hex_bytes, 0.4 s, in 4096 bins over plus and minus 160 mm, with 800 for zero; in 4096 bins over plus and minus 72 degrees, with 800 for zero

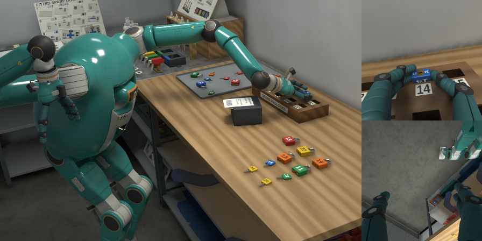R -396 565 1143, 0 100 0, 39 0 92, 126, tips 0 -75 146, 12 74 147, -12 74 147. L 451 751 1680, 84 43 34, 29 19 -94, 30, tips 0 25 145, 12 -19 145, -12 -25 147. Base. Camera 818, -3 45 89, 100 8 0

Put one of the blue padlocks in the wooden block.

800800800800800800000800800800800800800800800800800800800800800800BC28008618148007D480B800796818800800800
